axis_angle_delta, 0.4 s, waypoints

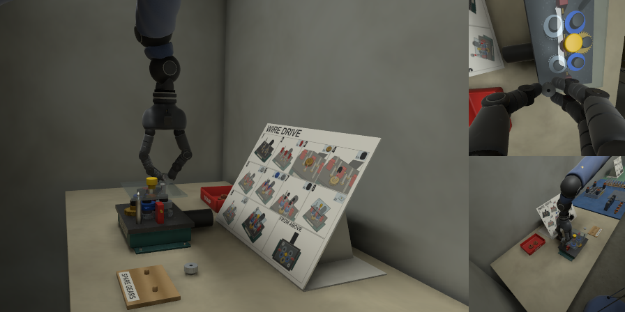R 619 -60 135, 0 0 -100, -97 24 0, 14, tips 0 -19 176, 15 17 177, -15 17 177. Camera 341 -1029 323, 44 89 -14, 90 -44 3

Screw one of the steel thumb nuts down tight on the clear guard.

position: -0.1 -0.1 0.0; rotation: 0.00 -0.01 -1.00 44.6; gripper: 0.0; thumb: 0.0 1.0 -0.4; index: 0.0 -0.7 -0.3; middle: 0.0 -0.8 -0.3
